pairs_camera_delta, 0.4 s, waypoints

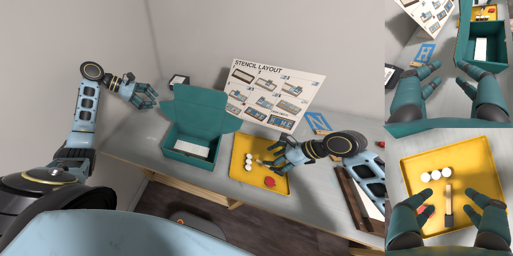R 328 125 531, -35 38 85, 55 -65 52, 58, tips 19 -37 131, 19 37 131, -19 37 131, -19 -37 131. L -179 -124 573, 79 30 53, -5 90 -44, 27, tips 19 22 131, 19 -22 131, -19 -22 131, -19 22 131. Base. Camera 567, 0 -63 -78

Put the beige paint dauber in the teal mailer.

R: position x=-2 y=+17 z=+22 rotation rx=-0.1 ry=-0.4 rz=-0.4 grip=-29 thumb thumb_x=+0 thumb_y=+13 thumb_z=-1 index index_x=+0 index_y=-14 index_z=-1 middle middle_x=+0 middle_y=-14 middle_z=-1 ring ring_x=+0 ring_y=+13 ring_z=-1 | L: position x=+0 y=+0 z=+0 grip=+1 thumb thumb_x=+0 thumb_y=+0 thumb_z=+0 index index_x=+0 index_y=+0 index_z=+0 middle middle_x=+0 middle_y=+0 middle_z=+0 ring ring_x=+0 ring_y=+0 ring_z=+0 | base forward=+0 left=+0 turn_left=+0.0
